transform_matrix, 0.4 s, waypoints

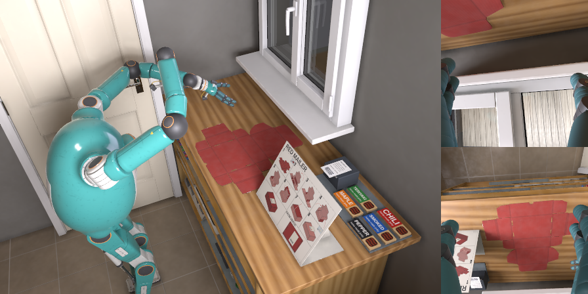R 371 -26 434, 0 0 -100, 0 100 0, 126, tips 0 -75 146, 12 74 147, -12 74 147. L 727 284 216, 84 -10 -54, 20 97 13, 126, tips 0 75 145, 12 -74 147, -12 -74 147. Base. Camera 122 -1459 1389, 22 74 -64, 93 -35 -8
right matrix: -1.000 0.003 -0.002 0.371 0.003 1.000 0.002 -0.026 0.002 0.002 -1.000 0.434; gripper: 0.126; thumb: 0.000 -0.075 0.146; index: 0.012 0.074 0.147; middle: -0.012 0.074 0.147
left matrix: -0.505 0.204 0.839 0.727 0.221 0.970 -0.102 0.284 -0.834 0.134 -0.535 0.216; gripper: 0.126; thumb: 0.000 0.075 0.145; index: 0.012 -0.074 0.147; middle: -0.012 -0.074 0.147
base: 0.000 0.000 0.000

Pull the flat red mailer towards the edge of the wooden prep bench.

right matrix: -1.000 0.002 -0.001 0.371 0.002 1.000 0.002 -0.026 0.001 0.002 -1.000 0.435
left matrix: -0.711 0.058 0.701 0.696 0.075 0.997 -0.007 0.294 -0.699 0.048 -0.714 0.161
